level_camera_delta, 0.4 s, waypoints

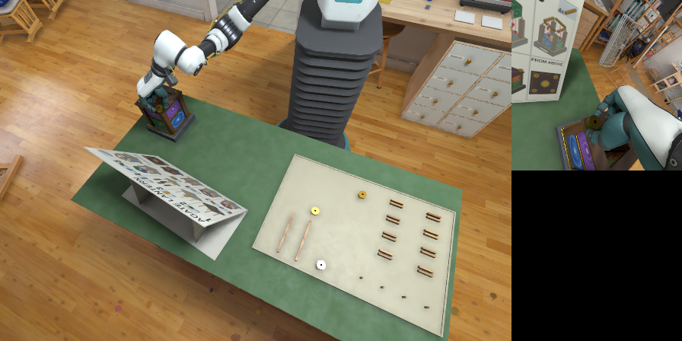R -361 652 602, -2 100 1, -95 -1 -31, 14, tips 15 26 125, 15 66 125, 7 45 74, -10 41 66, -21 40 60. Base. Camera 823, -3 88 47, 100 4 0

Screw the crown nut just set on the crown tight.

R499500500499499500494t483505500i517495500m500499499r500500499l500500500 B500500499
